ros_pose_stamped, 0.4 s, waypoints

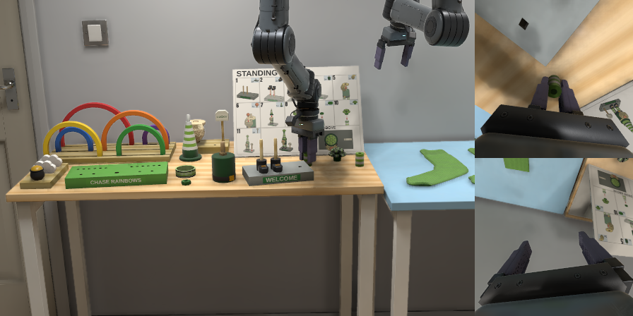R 335 -301 273, 31 0 -95, -1 100 0, 94. L 240 61 28, 0 0 -100, 96 29 0, 24. Base. Camera -1499 984 614, 89 -35 -29, -38 -93 -3
right_pose: {position: {x: 0.3353, y: -0.3010, z: 0.2729}, orientation: {x: -0.002, y: 0.988, z: 0.001, w: 0.155}}
right_gripper: {position: 0.0940}
left_pose: {position: {x: 0.2397, y: 0.0614, z: 0.0275}, orientation: {x: 0.598, y: 0.802, z: 0.001, w: 0.000}}
left_gripper: {position: 0.0241}
base: {forward: 0.0000, left: 0.0000, turn_left: 0.000}

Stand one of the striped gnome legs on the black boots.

left_pose: {position: {x: 0.2167, y: 0.1398, z: 0.1427}, orientation: {x: 0.633, y: 0.774, z: 0.000, w: 0.000}}
left_gripper: {position: 0.0188}
base: {forward: 0.0000, left: 0.0001, turn_left: 0.000}
